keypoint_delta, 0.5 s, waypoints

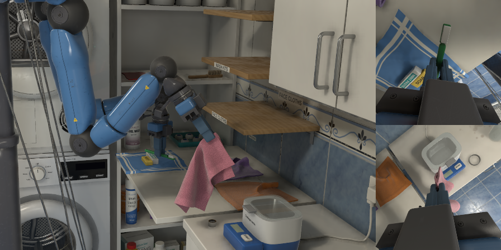R 73 384 1373, 59 80 -10, -16 0 -99, 4. L -88 599 1882, 0 100 0, -63 0 -78, 11. Base. Camera 677, 1 25 97, 100 -3 0

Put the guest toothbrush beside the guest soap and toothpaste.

R500500500499499496500499505 L475505579496500512503500489 B500500500
